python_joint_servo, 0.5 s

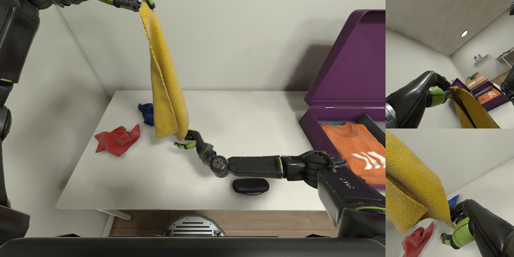R joints 49 31 -99 101 135 42 4, 462 63 135, 24 93 -29, 97 -24 2, 37, tips 15 20 125, 21 71 125, 4 71 125, -12 71 121, -28 76 109. L joints 84 45 -49 81 145 -65 -47, 487 108 584, 2 -77 -64, -4 64 -77, 0, tips 17 -57 121, 20 -70 127, 4 -62 123, -13 -60 122, -27 -62 109. Torso joints 474. Base. Head 0 52. Camera 99 1 676, 61 0 -79, 0 -100 0
right.servo_j([0.862, 0.535, -1.726, 1.761, 2.352, 0.730, 0.074])
right.gripper.move(0.037)
right.move_thumb(0.015, 0.020, 0.125)
right.move_index(0.021, 0.071, 0.125)
right.move_middle(0.004, 0.071, 0.125)
right.move_ring(-0.012, 0.071, 0.121)
right.move_little(-0.028, 0.076, 0.109)
left.servo_j([1.471, 0.779, -0.847, 1.420, 2.524, -1.141, -0.822])
left.gripper.move(0.000)
left.move_thumb(0.017, -0.057, 0.121)
left.move_index(0.020, -0.070, 0.127)
left.move_middle(0.004, -0.062, 0.123)
left.move_ring(-0.013, -0.060, 0.122)
left.move_little(-0.027, -0.062, 0.109)
torso.move(0.474)
base.move(0.000, 0.000, 0.000)
head.move(0.001, 0.906)

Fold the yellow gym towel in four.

right.gripper.move(0.019)
right.move_thumb(0.015, 0.029, 0.125)
right.move_index(0.021, 0.062, 0.125)
right.move_middle(0.004, 0.062, 0.125)
right.move_ring(-0.012, 0.062, 0.121)
right.move_little(-0.028, 0.067, 0.109)
left.move_thumb(0.020, -0.084, 0.103)
left.move_index(0.020, -0.043, 0.117)
left.move_middle(0.004, -0.058, 0.122)
head.move(-0.001, 0.907)
